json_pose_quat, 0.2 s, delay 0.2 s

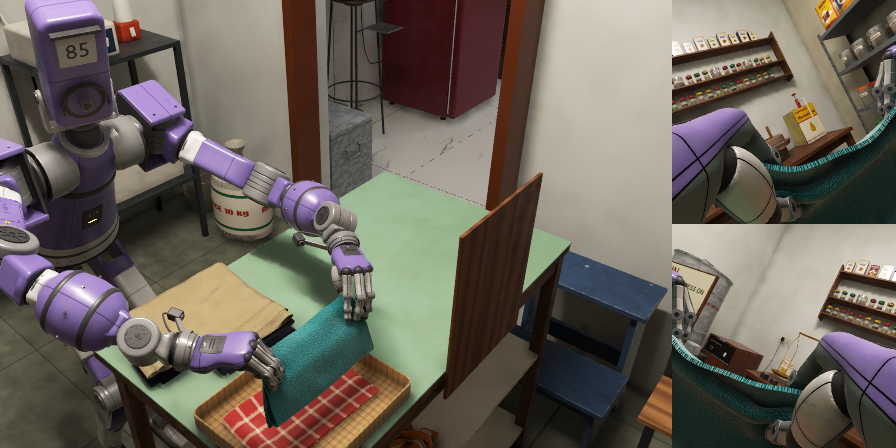R 792 -107 981, 49 47 -74, 68 33 66, 3, tips 16 31 124, 22 50 126, 3 48 126, -13 48 122. L 793 86 979, 48 -47 -74, -68 33 -66, 3, tips 14 -30 124, 22 -49 125, 4 -49 126, -12 -47 122. Base. Camera 1384 -612 1766, -56 63 -54, 75 66 -2
{"right": {"position": [0.792, -0.107, 0.981], "rotation": [0.103, 0.463, 0.809, 0.349], "gripper": 0.003, "thumb": [0.016, 0.031, 0.124], "index": [0.022, 0.050, 0.126], "middle": [0.003, 0.048, 0.126], "ring": [-0.013, 0.048, 0.122]}, "left": {"position": [0.793, 0.086, 0.979], "rotation": [0.100, -0.460, 0.810, -0.349], "gripper": 0.003, "thumb": [0.014, -0.030, 0.124], "index": [0.022, -0.049, 0.125], "middle": [0.004, -0.049, 0.126], "ring": [-0.012, -0.047, 0.122]}, "base": [0.000, 0.000, 0.000]}

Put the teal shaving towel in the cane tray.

{"right": {"position": [0.815, -0.107, 0.954], "rotation": [0.111, 0.461, 0.808, 0.351], "gripper": 0.000, "thumb": [0.019, 0.065, 0.109], "index": [0.018, 0.027, 0.113], "middle": [0.005, 0.036, 0.119], "ring": [-0.013, 0.047, 0.122]}, "left": {"position": [0.816, 0.086, 0.950], "rotation": [0.108, -0.458, 0.810, -0.349], "gripper": 0.000, "thumb": [0.020, -0.067, 0.108], "index": [0.018, -0.027, 0.114], "middle": [0.005, -0.036, 0.119], "ring": [-0.012, -0.048, 0.122]}}
